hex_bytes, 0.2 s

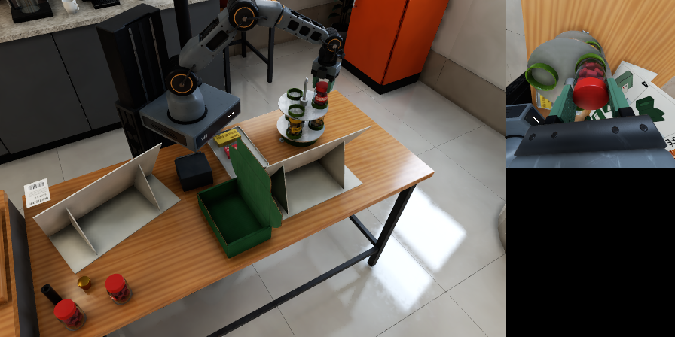R 279 810 1216, -1 100 -1, 85 1 -52, 51. Base. Camera 1864, 0 73 69, 100 0 0

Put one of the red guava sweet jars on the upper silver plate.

80080080080080080057D800800800
